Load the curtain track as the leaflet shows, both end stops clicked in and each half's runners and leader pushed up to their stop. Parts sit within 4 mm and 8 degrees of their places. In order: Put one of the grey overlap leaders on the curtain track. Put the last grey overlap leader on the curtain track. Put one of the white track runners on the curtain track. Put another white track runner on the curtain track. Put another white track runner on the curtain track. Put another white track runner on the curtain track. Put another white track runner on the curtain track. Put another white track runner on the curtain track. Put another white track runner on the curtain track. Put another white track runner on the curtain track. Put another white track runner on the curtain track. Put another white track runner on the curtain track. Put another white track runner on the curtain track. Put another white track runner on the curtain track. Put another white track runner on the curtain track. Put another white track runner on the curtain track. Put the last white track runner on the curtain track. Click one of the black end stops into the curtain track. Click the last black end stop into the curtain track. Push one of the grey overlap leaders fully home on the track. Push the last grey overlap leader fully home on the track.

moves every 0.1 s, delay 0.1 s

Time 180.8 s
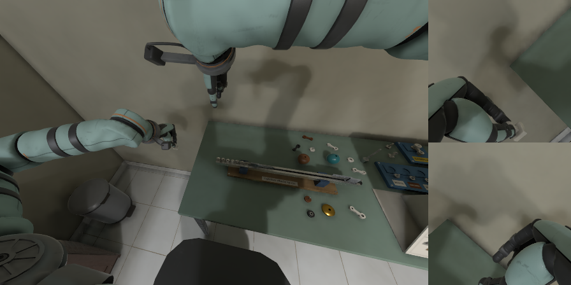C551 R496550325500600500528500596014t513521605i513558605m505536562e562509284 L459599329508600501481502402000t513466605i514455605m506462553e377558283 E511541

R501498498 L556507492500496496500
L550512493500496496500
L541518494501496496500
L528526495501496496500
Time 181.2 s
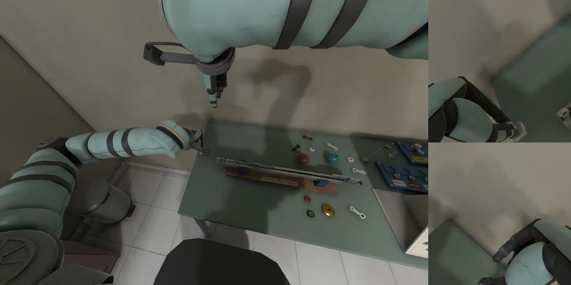C551 R495550325500600500528500596014t513521605i513558605m505536562e562509284 L482605327513599502488504401000t513466605i514455605m506462553e397571299 E511541

L516529496500497497500
L507523497500498498500
L502513498
L500505499500500499500
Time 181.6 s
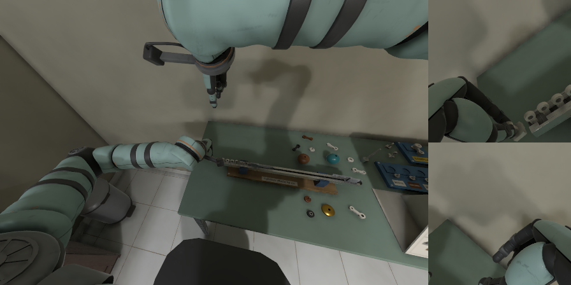C551 R495550325500600500528500596014t513521605i513558605m505536562e562509284 L488616326517599503492504400000t513466605i514455605m506462553e405582299 E511541

hold
hold
L502498499500499500500
hold
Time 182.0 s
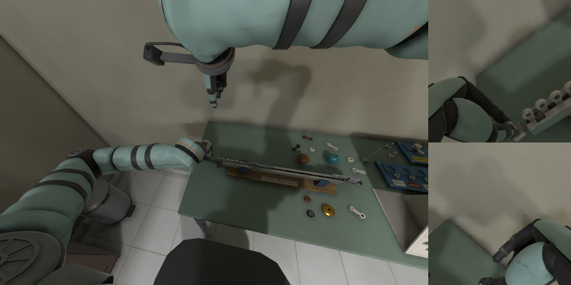C551 R495550325500600500528500596014t513521605i513558605m505536562e562509284 L488617326518598503493504400000t513466605i514455605m506462553e405583298 E511541

L503498498499499500500
L505498498
L506498498
L506498497
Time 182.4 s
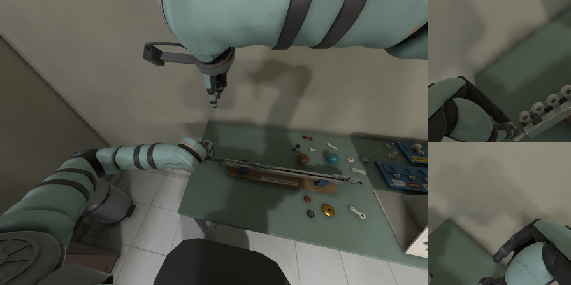C551 R495550325500600500528500596014t513521605i513558605m505536562e562509284 L490617326518598502493503400000t513466605i514455605m506462553e406583299 E511541

L505498498
hold
hold
hold
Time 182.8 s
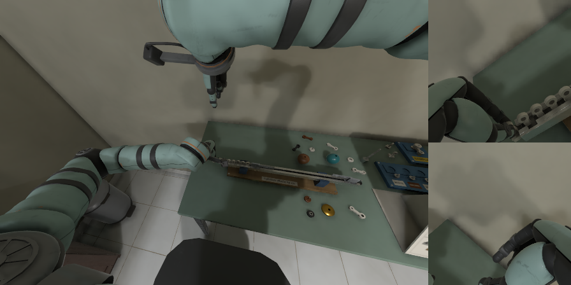C551 R495550325500600500528500596014t513521605i513558605m505536562e562509284 L491616325518598502493503400000t513466605i514455605m506462553e408584300 E511541

L502498498
L504498498501501501500
L506498498
L508498497
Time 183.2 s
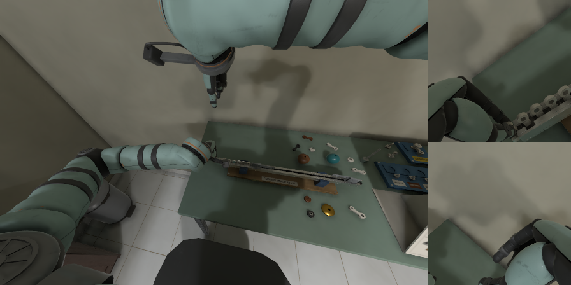C551 R495550325500600500528500596014t513521605i513558605m505536562e562509284 L493616325517599503493504400000t513466605i514455605m506462553e409584300 E511541

L507498497
L505499498
hold
hold
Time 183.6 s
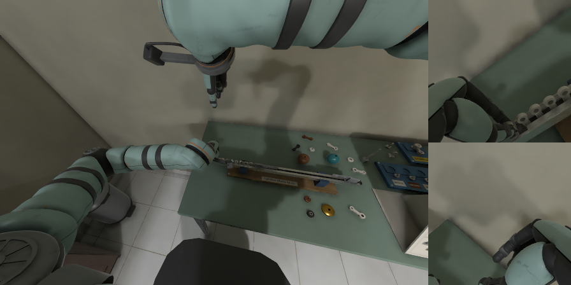C551 R495550325500600500528500596014t513521605i513558605m505536562e562509284 L495616325517599503493504400000t513466605i514455605m506462553e411585301 E511541

hold
L502498498499499497500
L504498498499499494500e496499498
L505498498499500494500
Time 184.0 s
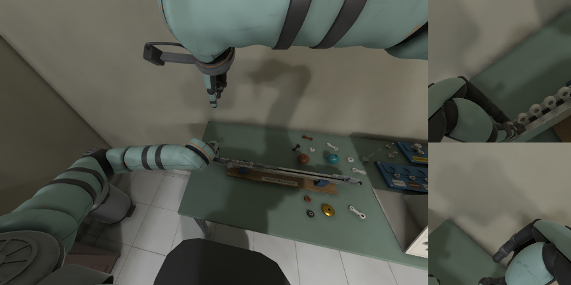C551 R495550325500600500528500596014t513521605i513558605m505536562e562509284 L495616324520598502494503400000t513466605i514455605m506462553e411585300 E511541

L505498498499500495500
L503499498499500497500
hold
hold
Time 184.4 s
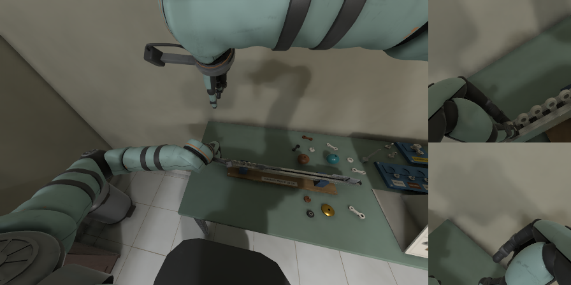C551 R495551325500600500528500596014t513521605i513558605m505536562e562509284 L497617324526597500493502400000t513466605i514455605m506462553e410586300 E511541

L503498499500500497500
L504498499500500494500
L505499498499500494500
L505499498499500494500
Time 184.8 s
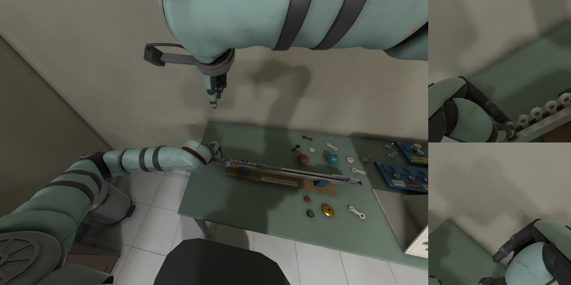C551 R495550325500600500528500596014t513521605i513558605m505536562e562509284 L498617324532595499494502400000t513466605i514455605m506462553e409587298 E511541

hold
L501498498
hold
hold
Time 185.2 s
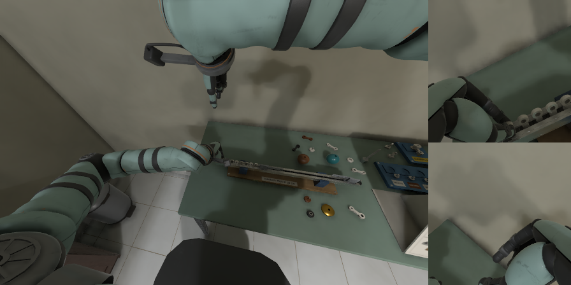C551 R495550325500600500528500596014t513521605i513558605m505536562e562509284 L499617324535594499494501400000t513466605i514455605m506462553e408587298 E511541

L503499498499501499500
L505499498499501497500
L506499498499500497500
L505499498499500497500t501491496
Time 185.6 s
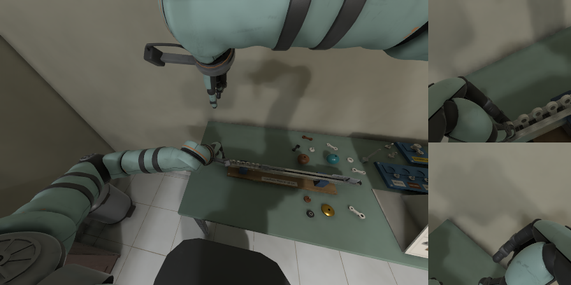C551 R495550325500600500528500596014t513521605i513558605m505536562e562509284 L500617324538593498493500400000t513466605i514455605m506462553e408588298 E511541

L504498498
hold
hold
hold
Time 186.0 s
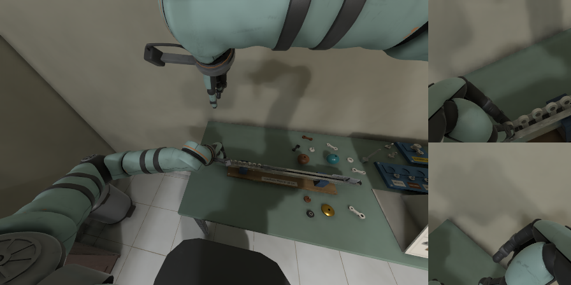C551 R495551325500600500528500596014t513521605i513558605m505536562e562509284 L502617323540592497493500400000t512466604i514455605m506462553e409589297 E511541

R506503501500501499500 L500498499t501495499i501504499
R513509505499502499500 L500497499t500500501i500501500
R523518511499503498500e515518506 L501490499t500501500i500499500
R532527516499503497500e520524507 L501483499t500501499i500499499
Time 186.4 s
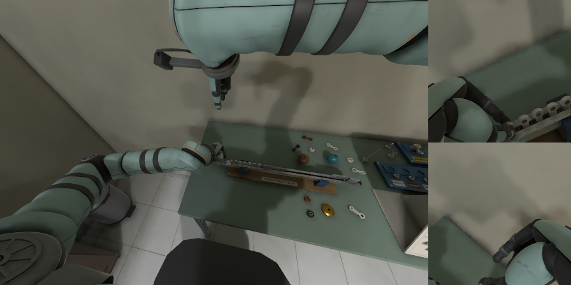C551 R499554327501600499530500595014t513521605i513558605m505536562e563511285 L502616323540592497493500400000t512467605i514454606m506462553e409588297 E511541

R541535520498504497500e526529506 L501480499501500503500t500501499i500498499
R546540522498505496500e527533505 L501479499501500507500t500505500i499494500m500500502
R549542523499506496500e527536503 L503483498501500512500t501511500i499489500m500501506
R548541524499506495500 L503489499501500517500m500501504
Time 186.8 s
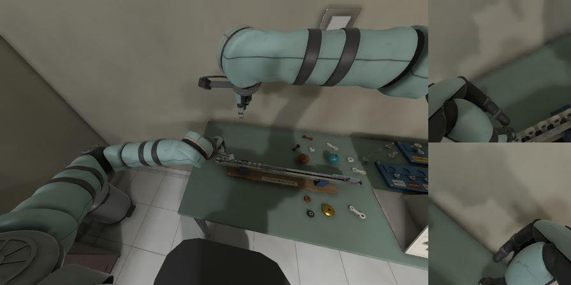C551 R520572337507600496538501593014t513521605i513558605m505537562e577526287 L501607323530595498493500400004t512472604i513449605m506462555e414582303 E511541

R548541524499505495500 L504492499501500520500m500501506
R547541523499505496500 L503494498502500520500t500504500i500497500
R547541524499506496500 L502495498502500515500m500501503
R546541523499505495500 L501496499501500509500m500500502
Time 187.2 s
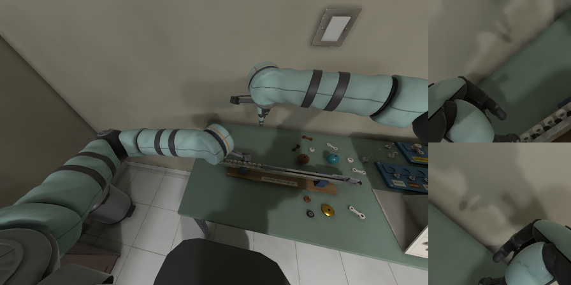C551 R538589347512599493545501590014t513521605i513558605m505537562e583537286 L502606323506600500493501400013t513478604i513443605m506463561e423575309 E511541

R542537521500505495500 L500497499500500504500
R535531518500504496500
R524520513500503497500
R514511508
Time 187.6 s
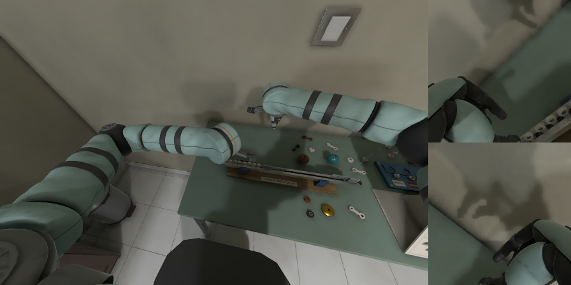C551 R557606357518598490551500586014t513521605i513558605m505537562e586549285 L502605323500600501493501400014t513479604i513442605m506463562e426572311 E511541

R506504503
hold
hold
R499498499
hold
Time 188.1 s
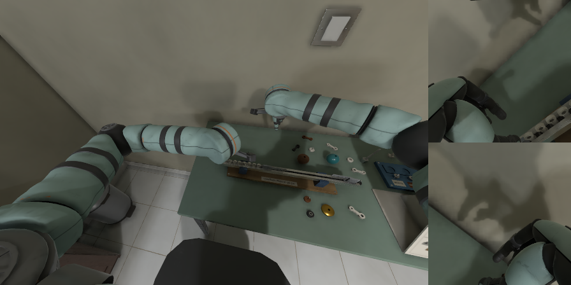C551 R558607358519598490551499586014t513521605i513558605m505537562e587550285 L502605323500600501493501400014t513479604i513442605m506463562e427572311 E511541

hold
R499498499 L499499499
R498498498
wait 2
R500498499
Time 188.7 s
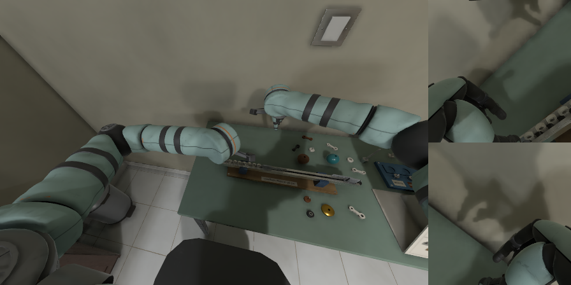C551 R558607358519598490551499586014t513521605i513558605m505537562e587550285 L501605323500600501493501400014t513479604i513442605m506463562e426572311 E511541

hold
B500498500
B500492500
B500484500
B500475500
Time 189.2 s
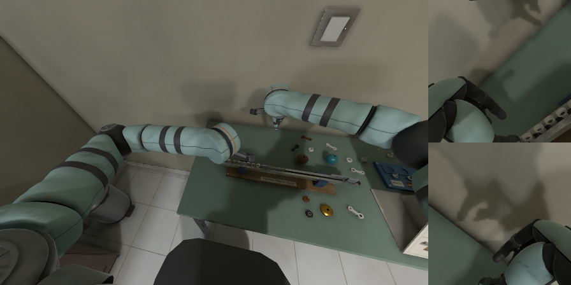C551 R559607358519598490551499586014t513521605i513558605m505537562e587550285 L502605323501600500493501400014t513479604i513442605m506463562e427572311 E511541

L504498497 B500466500
B501458500
B501452500
B500446500
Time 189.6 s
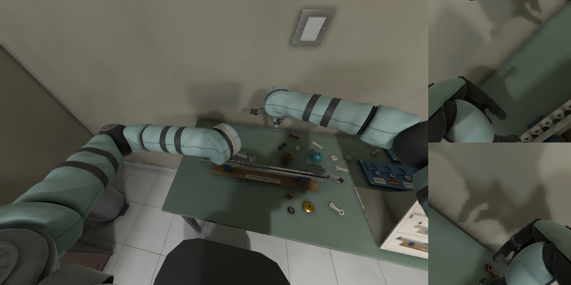C551 R558607358519598490551499586014t513521605i513558605m505537562e587550285 L502605323500600501493501400014t513479604i513442605m506463562e427572311 E511541

B500440500
B501437500
B501434500
B500431500
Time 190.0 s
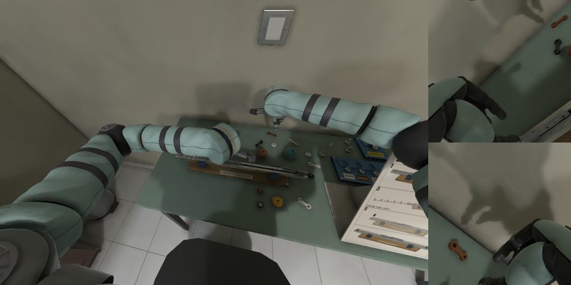C551 R558607358519598490551499586014t513521605i513558605m505537562e587550285 L501605323501600501493501400014t513479604i513442605m506463562e427572311 E511541

B500430500
B501431500
B501433500
B500436500
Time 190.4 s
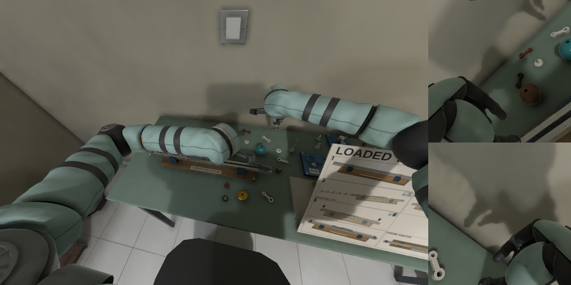C551 R558607358518598490551499586014t513521605i513558605m505537562e586550286 L501605323500600501493501400014t513479604i513442605m506463562e426572311 E511541

B500439500
B501443500
B501449500
B500456500
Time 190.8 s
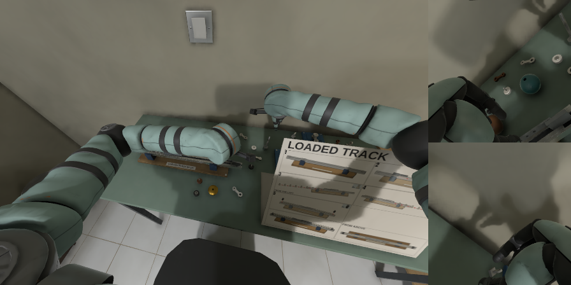C551 R558607358518598490551499586014t513521605i513558605m505537562e586550286 L501605323500600501493501400014t513479604i513442605m506463562e425572311 E511541

B500463500
B500470500
B500479500
B500488500
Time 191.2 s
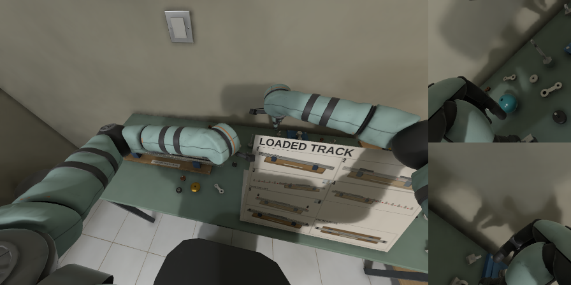C551 R557607358518598490551499586014t513521605i513558605m505537562e585550286 L501605323500600501493501400014t513479604i513442605m506463562e425572311 E511541

hold
hold
hold
hold
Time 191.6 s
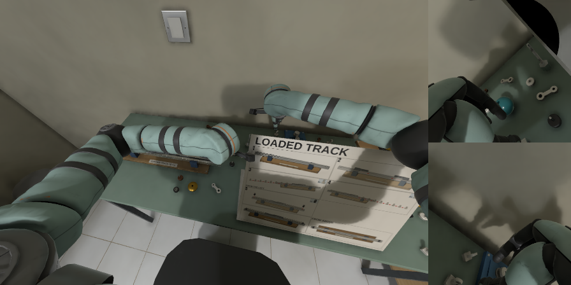C551 R558607358519598490551499586014t513521605i513558605m505537562e586550285 L501605323500600501493501400014t513479604i513442605m506463562e426572311 E511541

hold
hold
hold
hold
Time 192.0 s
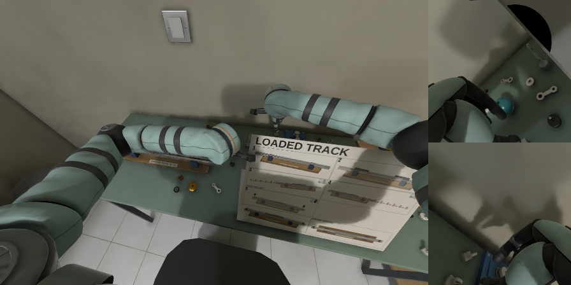C551 R558607358519598490551499586014t513521605i513558605m505537562e586550285 L501605323500600501493501400014t513479604i513442605m506463562e426572311 E511541

hold
Re497492502
Re494480503
Re491474504
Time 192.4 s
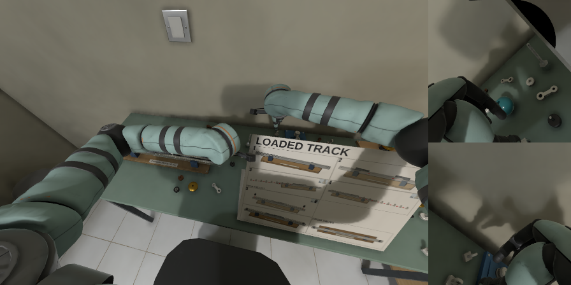C551 R558607358519598490551499586014t513521605i513558605m505537562e586546286 L501605323500600501493501400014t513479604i513442605m506463562e426572311 E511541

Re488472504
Re486473503
Re484475503
Re487483502
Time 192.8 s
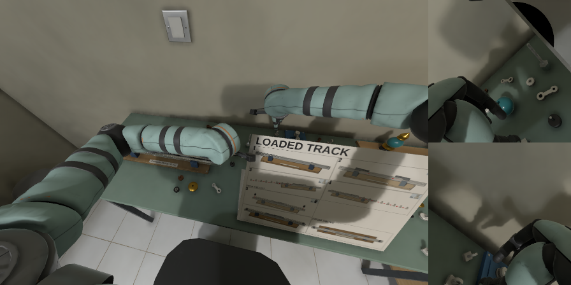C551 R558607358519598490551499586014t513521605i513558605m505537562e582536287 L501605323500600501493501400014t513479604i513442605m506463562e426572311 E511541

hold
hold
hold
R501503498
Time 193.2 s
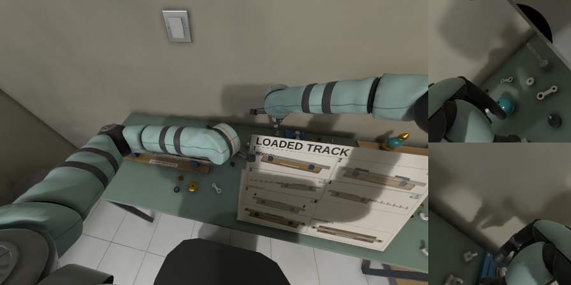C551 R558607358519598490551499586014t513521605i513558605m505537562e579531287 L501605323500600501493501400014t513479604i513442605m506463562e426572311 E511541

R502510498
R504518498
R505524498
R504520498
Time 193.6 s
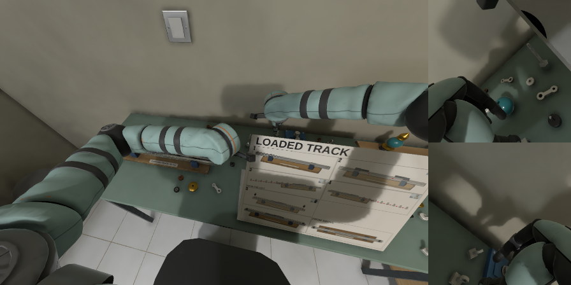C551 R559613357519598490551499586014t513521605i513558605m505537562e579534288 L501605323500600501493501400014t513479604i513442605m506463562e426572311 E511541

R503513498
R501505498
R500500498
hold
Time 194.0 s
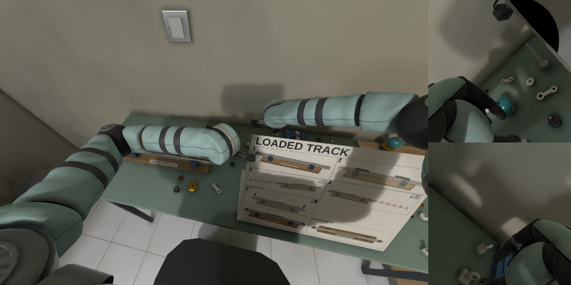C551 R560619357519598490551499586014t513521605i513558605m505537562e579539288 L501605323500600501493501400014t513479604i513442605m506463562e426572311 E511541

hold
R502506498500498500500t500503500i500497500
R503513497501496500500t500506500i500495500
R503515497501496500500i500495500
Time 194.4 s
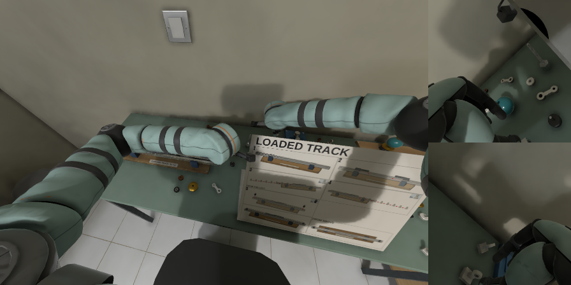C551 R561621357519598491549499587012t513522605i513556605m505537562e580539288 L501605323500600501493501400014t513479604i513442605m506463562e426572311 E511541

R503513497500497500500t500505500i500495500
R502509498t500505500i500494500
R501506498t500505500i501494500
Rt500505500i501494500
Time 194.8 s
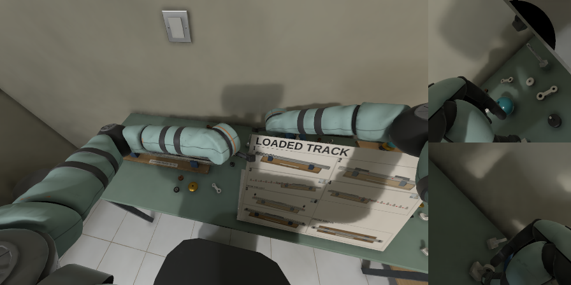C551 R562627356519598491546499589001t513529605i513549606m505537562e581544288 L501605323500600501493501400014t513479604i513442605m506463562e426572311 E511541

R500499499t500505500i501494500
Rt500505500i501495500
Rt500502499i500497499
Rt501505498i501494498m500500499
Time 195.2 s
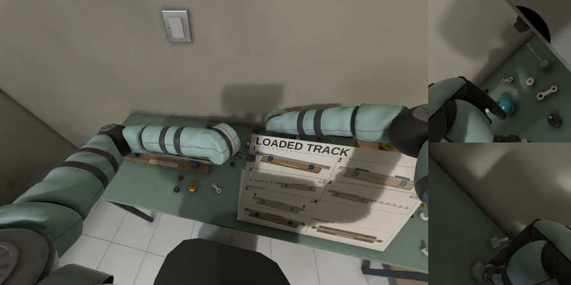C551 R562627356519598492546499589000t513532605i514544606m505537562e581544288 L501605323500600501493501400014t513479604i513442605m506463562e426572311 E511541

Rt501509496i501492497m500500497
Rt501511496i501494497
Rt501510497i500496498m500500497
R500495499t502510497m500500497 L497496499
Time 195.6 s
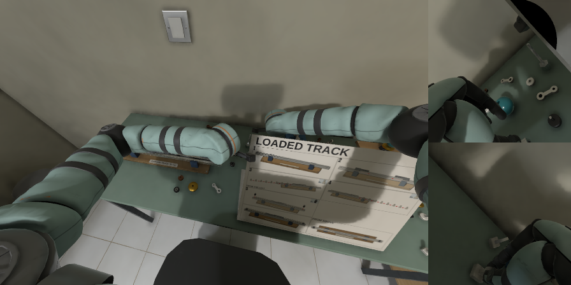C551 R562627356519598492546499589000t512531605i514541605m505537560e581544288 L501605323500600501493501400014t513479604i513442605m506463562e426572311 E511541

R500489499 L493492499
R500477498 L485484500
R500464498501499500500m500500497e504478497 L475474501
R497452497501499501500e505469494 L466466501
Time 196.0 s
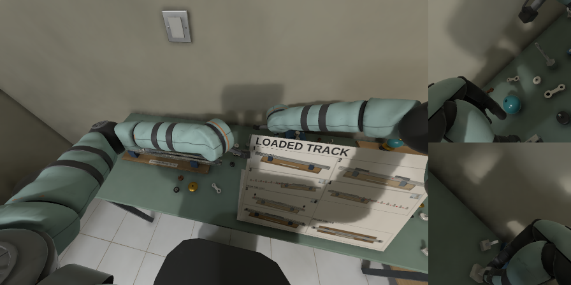C551 R562621356519598492546498589000t512531605i514541605m505537557e582541287 L496601323501600501493501400014t513479604i513442605m506463562e423570311 E511541

R492444495501499502500 L460461502
R484440490501499502500t503510497m500500498 L457458503
R475439484501499502500 L456456503e459472484
R466442478501498502500 L456456503e459474479
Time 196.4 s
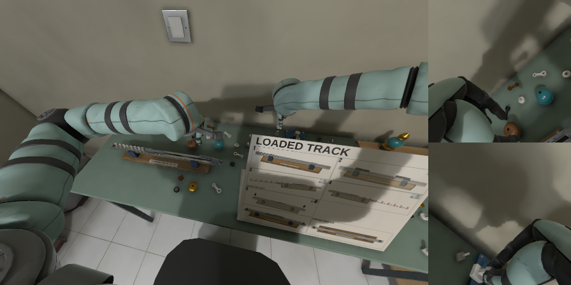C551 R556593352516599495544497590000t513531605i514541605m505537554e585521282 L477582325501600501493501400014t513479604i513442605m506463562e401554306 E511541

R459448475501498502500 L456457503e462476476
R456459473502499502500i501497499m500501499 L456457503
R455473473502499502500 L456458503499500501500
R456488473501498503500 L459459503
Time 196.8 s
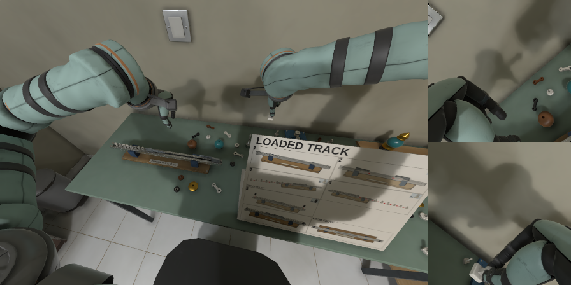C551 R540577343514599499542496591000t513531605i514542605m505537553e581510279 L460566327501600500493501400014t513479604i513442605m506463562e389545297 E511541

R456504473501498503500 L465464502e480485475
R457520473501498502500 L473471501e487491482
R457535473502498502500 L482481501
R459548475502498503500 L491490501
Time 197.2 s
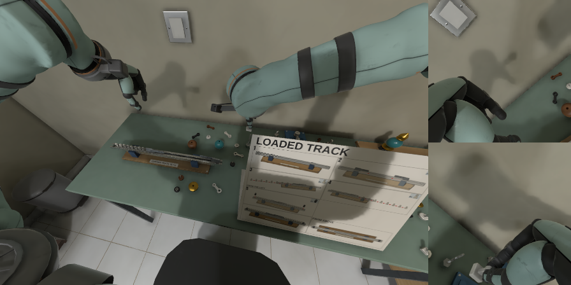C551 R518584331510599502539494592000t513531605i515542605m505538552e565507282 L445551328500600500493500400014t513479604i513442605m506463562e378537285 E511541

R464556477501498503500 L498495500
R472557481501498503500
R483551487502498503500
R491539492502499502500
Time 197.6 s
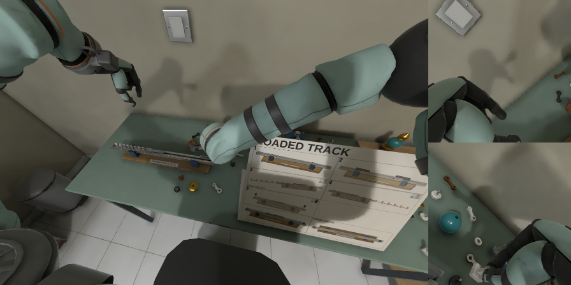C551 R506606323507600504537494593000t513532605i515542605m505538552e554517288 L444550328500600500493500400014t513479604i513442605m506463562e378537284 E511541

R497525496
R500513498501499501500
hold
R501499499
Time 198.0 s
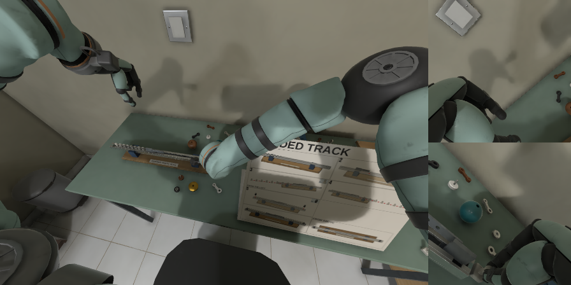C551 R504617322506600506536493593000t513532605i515542605m505538552e549526291 L444550328500600500493500400014t513479604i513442605m506463562e378537284 E511541

hold
hold
Rt503510496
hold
R502498499
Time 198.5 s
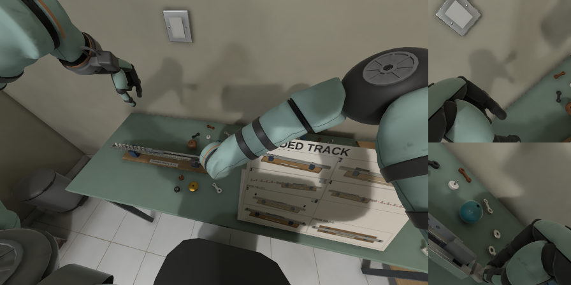C551 R504617322506600506536493593000t513532604i515543605m505538552e549526291 L444550328500600500493500400014t513479604i513442605m506463562e378537284 E511541

L502498499
hold
R501499499
hold
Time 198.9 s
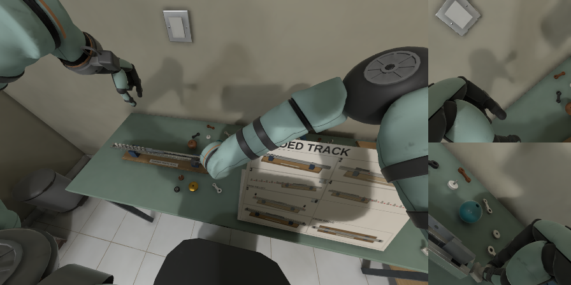C551 R504617322506600506536493593000t514532604i515543606m505538552e550526291 L444550328500600500493500400014t513479604i513442605m506463562e378537284 E511541

hold
R500498498498495501500
R500498497497491502500
R500498498498493501500
hold
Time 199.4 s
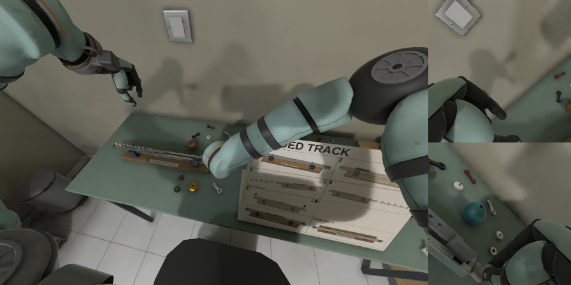C551 R504617322504600503528496596000t514533604i515543606m505538552e553526291 L444550328500600500493500400014t513479604i513442605m506463562e378537284 E511541

hold
R499499499
R499499499
R498498499
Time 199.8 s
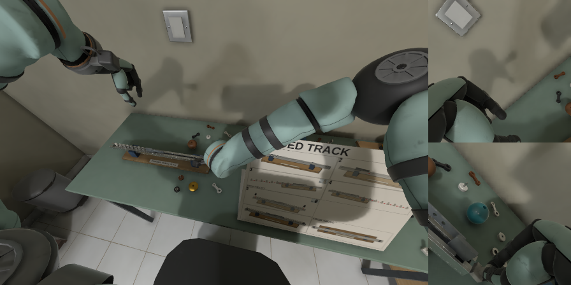C551 R503617322504600503527496596000t514533604i515543606m505538552e553527291 L444550328500600500493500400014t513479604i513442605m506463562e378537284 E511541

R496498500
R495499500 L501498498
hold
hold
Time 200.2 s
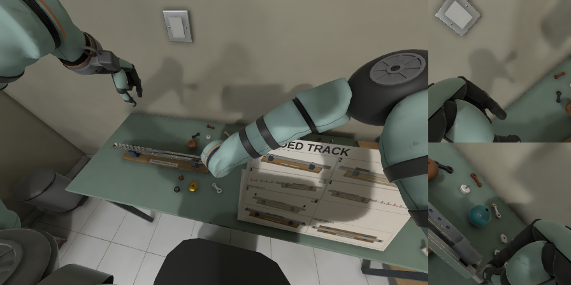C551 R502617322504600503527496596000t514533604i515543606m505538552e551527291 L444550328500600500493500400014t513479604i513442605m506463562e378537284 E511541

hold
R500498499500500501500
R498498499
R494498500
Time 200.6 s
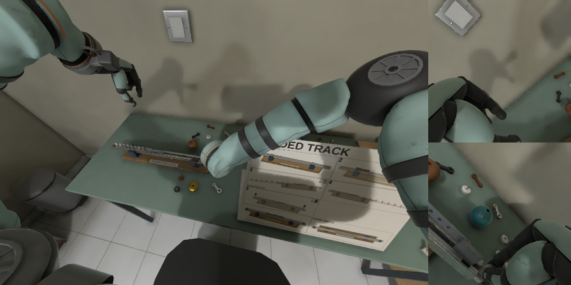C551 R501617322504600503527496596000t514533604i515543606m505538552e551527291 L444550328500600500493500400014t513479604i513442605m506463562e378537284 E511541

R492498501
R494498500
R496498500
hold
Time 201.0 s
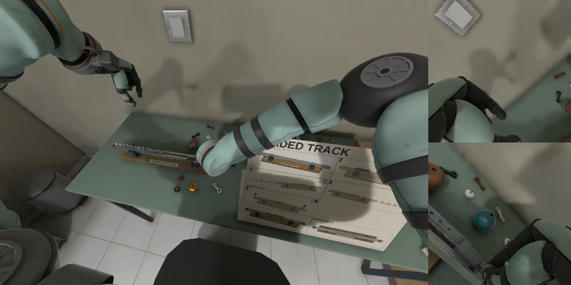C551 R498616323503600503527497596000t514533604i515543606m505538552e549528291 L444550328500600500493500400014t513479604i513442605m506463562e378537284 E511541

hold
hold
Rt500505499i500497499
Rt499500500i500501500
